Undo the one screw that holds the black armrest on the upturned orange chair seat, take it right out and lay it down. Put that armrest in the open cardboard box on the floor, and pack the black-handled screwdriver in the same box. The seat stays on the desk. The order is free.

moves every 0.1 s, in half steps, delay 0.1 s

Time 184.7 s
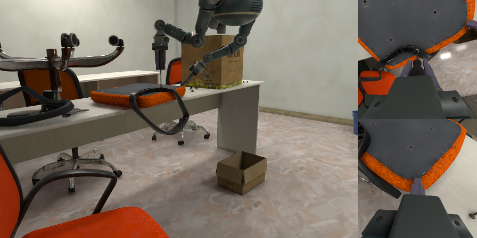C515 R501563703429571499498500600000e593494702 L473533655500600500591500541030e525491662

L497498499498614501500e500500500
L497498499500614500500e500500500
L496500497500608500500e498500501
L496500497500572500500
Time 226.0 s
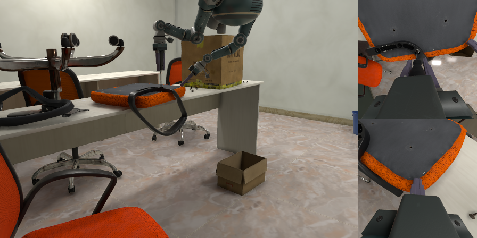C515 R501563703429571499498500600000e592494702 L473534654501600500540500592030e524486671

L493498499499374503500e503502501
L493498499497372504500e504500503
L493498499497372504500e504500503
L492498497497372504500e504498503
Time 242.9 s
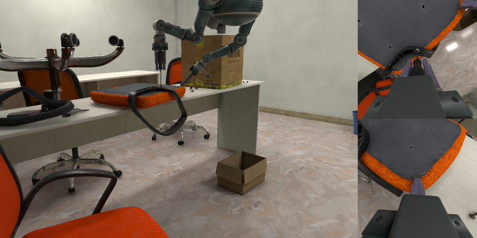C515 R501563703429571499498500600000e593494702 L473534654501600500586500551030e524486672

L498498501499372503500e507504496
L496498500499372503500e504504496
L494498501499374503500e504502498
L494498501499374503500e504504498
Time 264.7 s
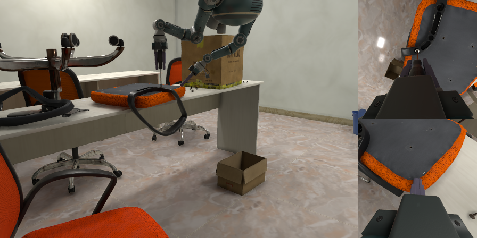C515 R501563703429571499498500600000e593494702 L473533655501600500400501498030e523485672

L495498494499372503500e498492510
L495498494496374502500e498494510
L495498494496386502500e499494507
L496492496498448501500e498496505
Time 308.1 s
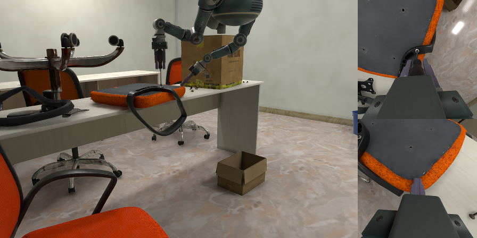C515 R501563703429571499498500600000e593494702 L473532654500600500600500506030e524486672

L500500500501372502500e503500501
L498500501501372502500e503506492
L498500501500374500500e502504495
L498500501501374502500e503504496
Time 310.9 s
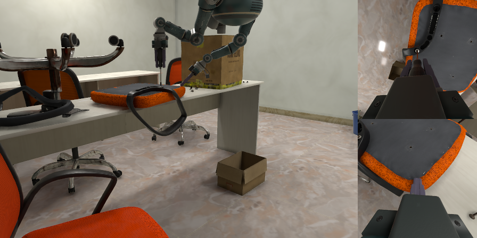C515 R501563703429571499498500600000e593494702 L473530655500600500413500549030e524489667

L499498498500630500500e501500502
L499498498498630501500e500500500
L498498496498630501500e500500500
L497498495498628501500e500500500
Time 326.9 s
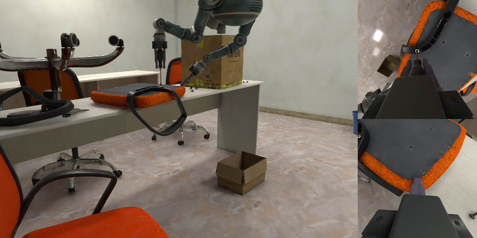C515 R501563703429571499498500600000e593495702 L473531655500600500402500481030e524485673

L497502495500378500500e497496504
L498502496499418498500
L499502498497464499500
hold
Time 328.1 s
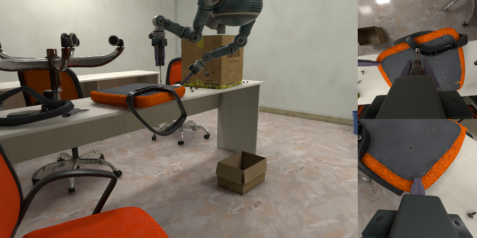C515 R502559703430571497499502600000e595496702 L472526657500600504425502433030e521483675

R521448507468502507500 L505488555526528494500e486468527
R524460508464500509500 L507492559527530496500e485462532
R525470510462502510500 L506494557527530496500e484462530
R525472510461502511500 L506494557527530496500e484464526
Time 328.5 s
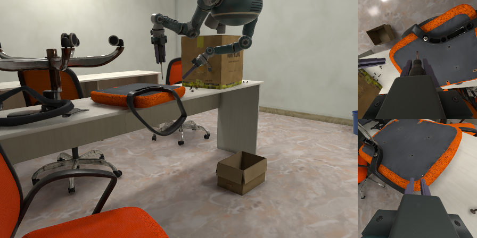C515 R506550705426565482499525597026e604497710 L474524668506598521414516451030e519477680

R523470511461502511500 L505492555527530496500e481464520
R523468511461502511500 L509492554527530496500e480464519
R525468510461502511500 L513490549527530496500e479462517
R526468512461502511500 L518488545529530495500e478460515
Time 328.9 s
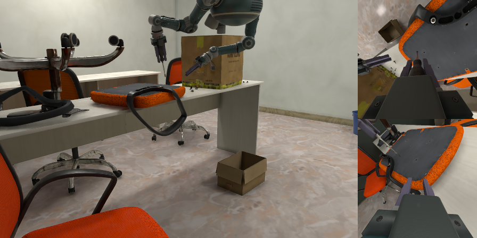C515 R511544707422553468498550587030e611496719 L475522679515592537407526474030e515469684

R524468513462502510500 L521486539529528495500e478458513
R523470511462504508500 L526486534527528496500e477460512
R523468511460504509500 L528486531527530496500e478460509
R526468512461502511500 L531486527527530496500e478462504
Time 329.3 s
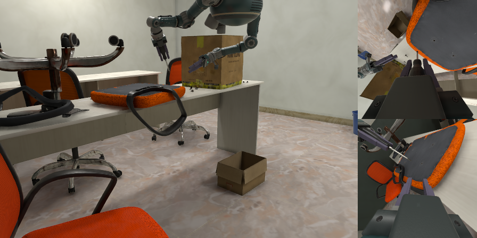C515 R516538710418539457497571571030e616496722 L480520686527583550405531498030e510461687

R527466514461502511500 L531484527527530496500e476464501
R525466514461502511500 L531484527527530496500e477468498
R524466513461502511500 L530484525526530494500e478472495
R522466514461502511500 L530482525527530496500e479474495
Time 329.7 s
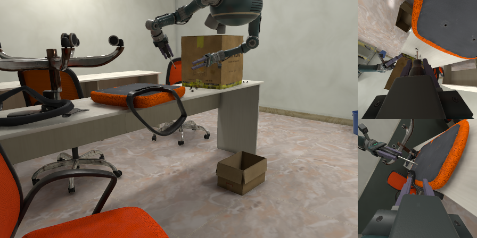C515 R522531713415520451492586550030e618495721 L487516692540571557409532524030e506455686

R525466514462502510500 L530484525527530496500e481478494
R526466516462502510500 L533484526527530496500e484482495
R526468516462504508500 L532484524527530496500e486484494
R527466518460504509500 L532482524527530496500e485486492
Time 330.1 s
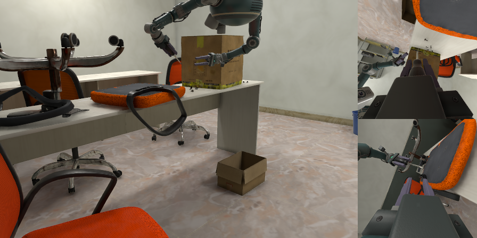C515 R527524716414502449487596526030e619496721 L493513697554559560417528548030e502451685

R527466518461502511500 L529482523527530496500e484490490
R527466518462502510500 L529484523527530496500e487492491
R523470515464502509500 L531484523527528496500e487496491
R522474514469502509500 L531484523527528496500e489496492
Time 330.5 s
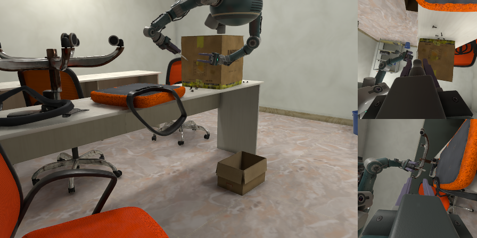C515 R532517720413483453481598500030e620496720 L499510701568546557430519569030e500449684

R517478512475502508500 L530484521527530496500e492502493
R512484510482502504500 L530484521527530496500e488502490
L529484519525528497500e489502492
L524486517522524496500e494502492
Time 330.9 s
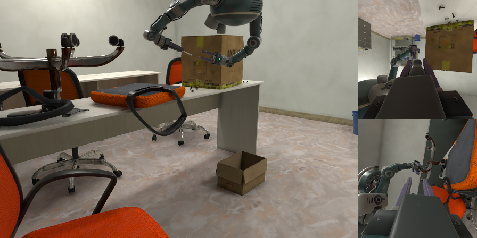C515 R535514721413474457477597488030e620496719 L505507706580534549446507584030e498449682

L520490513516520497500e495504494
L513492509513514498500
L507496505
hold
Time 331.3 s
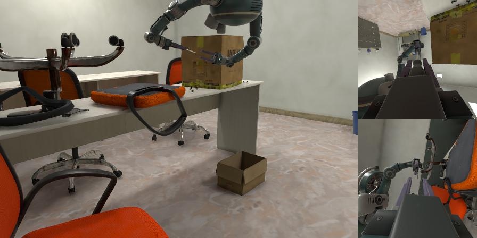C515 R534514721413474457477597488030e620496719 L508505708586528543455500589030e497450681

hold
R500500500
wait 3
L503502501
hold
hold
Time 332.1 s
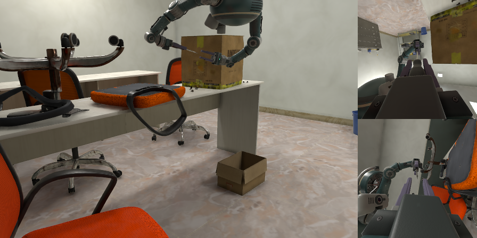C515 R534514721413474457477597488030e620496719 L509505708586528543455500589030e498450681

hold
R485496492
R470490484499498503500
R457486477
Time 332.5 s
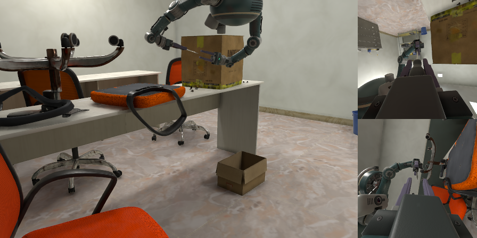C515 R532513720414474457477596487030e619496718 L509505708586528543455500589030e498450681

R456486475
R455486473
R456486475501500502500
R460488477
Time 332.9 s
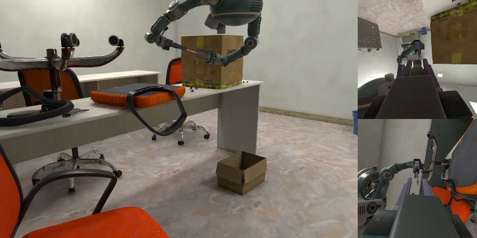C515 R523510715414473456476596487030e614497716 L509505708586528543455500589030e498450681

R467490483
R482496491
R494498496
hold
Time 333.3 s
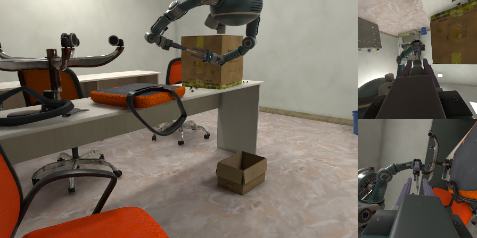C515 R519509713414472456475596487030e611497715 L509505708586528543455500589030e498450681

R500500500500500500470
hold
hold
hold
hold
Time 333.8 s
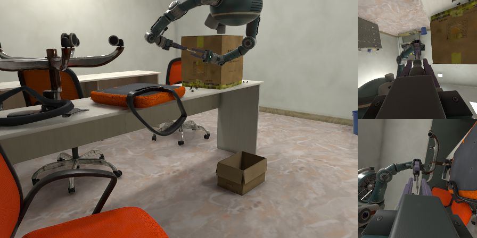C515 R519509713414472456475596487014e611497715 L509505708586528543455500589030e498450681

hold
hold
hold
hold
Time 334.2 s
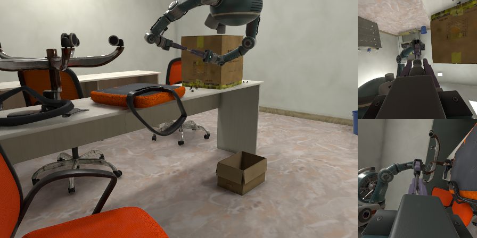C515 R519509713415471456474596487005e611497715 L509505708586527543455500589030e497450681

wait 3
R500504500
hold
hold
L498500501500500500518
hold
R500504500501500497500
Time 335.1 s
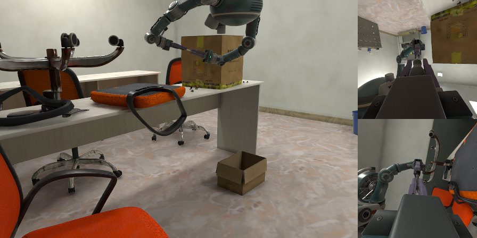C515 R519509713415471456475596487005e611497715 L509506708586527543455500589030e497451681

L500498500499500503500
hold
hold
hold
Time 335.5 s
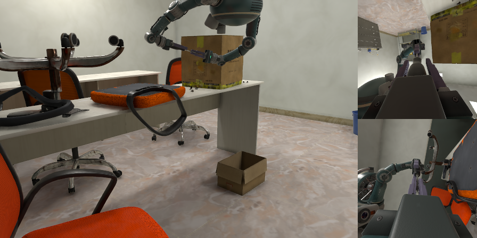C515 R519510713414473456476596488005e611497715 L509505708586528543455500589048e497450681

hold
L492494497
L477482489
L459468480
L446458473
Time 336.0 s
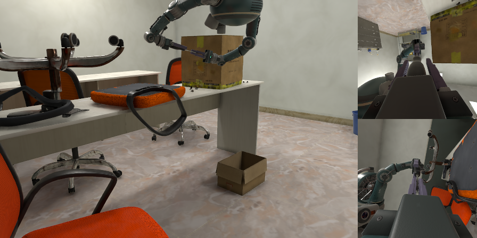C515 R519510713414473456476596487005e611497715 L506503706586528543455500589048e495448679

L449458474
L461466479501500502500
R505506497501498497500 L479478488499498503500
R513520494503496492500 L490490494
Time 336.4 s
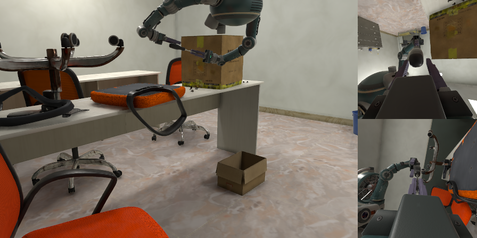C515 R519510713414473456476596487005e612497715 L497496702585529543455499589048e489443673

R525540488507492483500
R538554481510488475500
R546566480512486470500
R549572478512486465500e542490522
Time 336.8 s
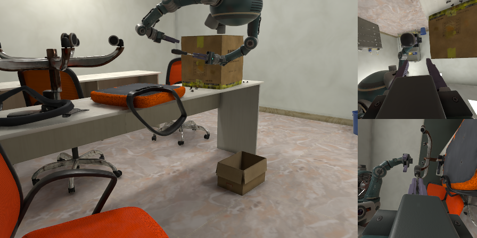C515 R524518710415487450490599492005e618496717 L497495701585529544454500589048e489443673

R549572478512486465500e537490522
R554572478513486467500e535490521
R556570483513486467500
R562570490514488466500
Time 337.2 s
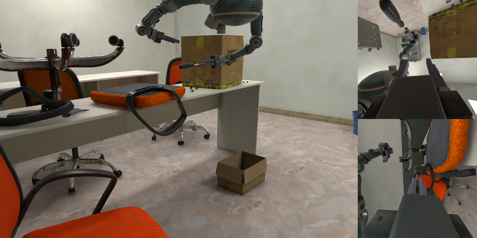C515 R535533705420512442515599501005e625494721 L497495701585529544454500589048e489443673

R565568497516490465500
R569564499516492465500
R571562503518492464500
R573562504517492467500
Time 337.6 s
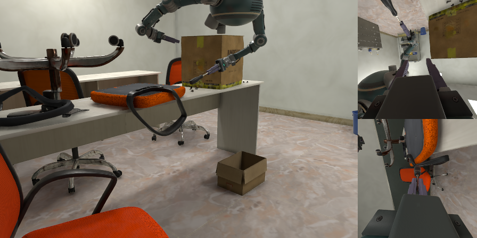C515 R548546705430538440538591514005e633491725 L497495701585529544454500589048e489443673

R573560508520492468500
R575556512520494468500
R577550520522496467500
R579546524523496469500
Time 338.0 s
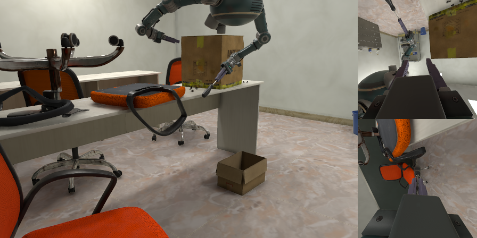C515 R563558707445562444557577528005e639486729 L497495701585529544454500589048e489443673

R579540528525496470500
R580536532526496472500
R580532536527496473500
R579528539530496474500
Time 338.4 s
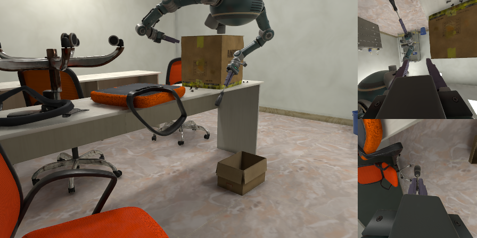C515 R579566713461581456571557542005e644481732 L497495701585529544454500589048e489443673

R576520545531496476500
R571512550532496480500
R567504554535496480500
R561498555537494484500
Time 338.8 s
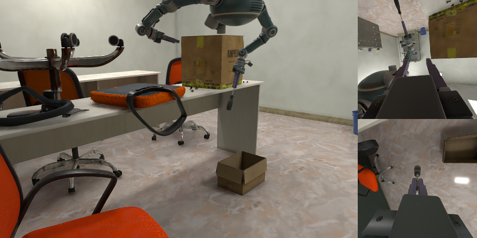C515 R594570722476594475577534554005e650476733 L497495701585529544454500589048e489443673

R555488558537494489500
R546480557537492493500
R536472554537490497500
R522468549536488500500
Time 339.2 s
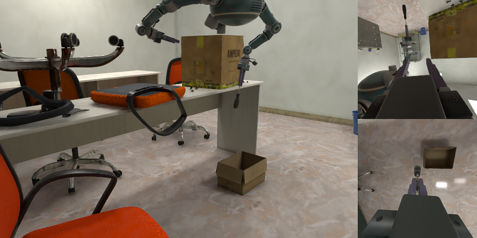C515 R604568733484599499576513564005e655470732 L497495701585529544454500589048e489443673

R514470542530490501500
R509476531522492500500
R504486518513496503500
R502494508505498502500
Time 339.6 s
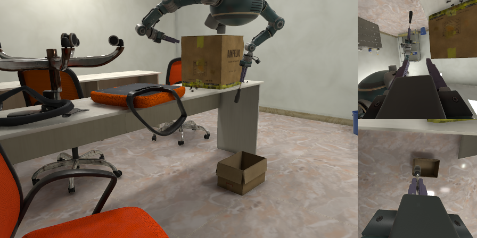C515 R607562741483597516572501570005e658466732 L497495701585529544454500589048e489443673

hold
hold
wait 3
R500498500
R502496499
